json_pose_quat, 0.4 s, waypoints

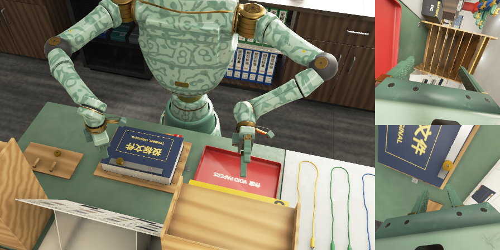R 543 -196 119, 0 -1 -100, 81 59 -1, 44. L 545 303 171, 97 11 -21, 21 1 98, 110. Base. Camera 1249 269 1147, -65 -14 -75, -22 98 0
{"right": {"position": [0.543, -0.196, 0.119], "rotation": [0.002, 0.454, 0.891, -0.005], "gripper": 0.044}, "left": {"position": [0.545, 0.303, 0.171], "rotation": [0.413, 0.524, 0.576, 0.472], "gripper": 0.110}, "base": [0.000, 0.000, 0.000]}

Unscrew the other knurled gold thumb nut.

{"right": {"position": [0.547, -0.139, 0.121], "rotation": [0.003, 0.625, 0.780, -0.001]}, "left": {"position": [0.545, 0.303, 0.170]}}
